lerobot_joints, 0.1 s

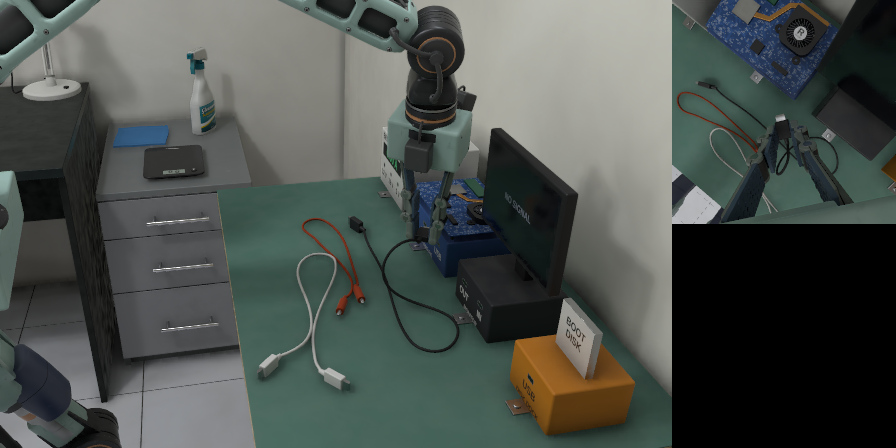R joints 17 48 2 67 11 62 -69, 657 -119 108, 10 18 -98, 75 -66 -5, 20. Torso joints 364. Base. Camera 272 -929 587, 26 84 -47, 96 -30 1
{"j1.pos": 17.2, "j2.pos": 48.5, "j3.pos": 2.5, "j4.pos": 67.1, "j5.pos": 11.0, "j6.pos": 62.1, "j7.pos": -68.7, "grip.pos": 14, "t1.pos": 364.0, "forward.pos": 0.0, "left.pos": 0.0, "turn_left.pos": 0.0}

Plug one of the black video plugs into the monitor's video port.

{"j1.pos": 17.7, "j2.pos": 47.5, "j3.pos": 0.4, "j4.pos": 69.2, "j5.pos": 12.5, "j6.pos": 59.6, "j7.pos": -62.1, "grip.pos": 8, "t1.pos": 364.0, "forward.pos": 0.0, "left.pos": 0.3, "turn_left.pos": 0.0}
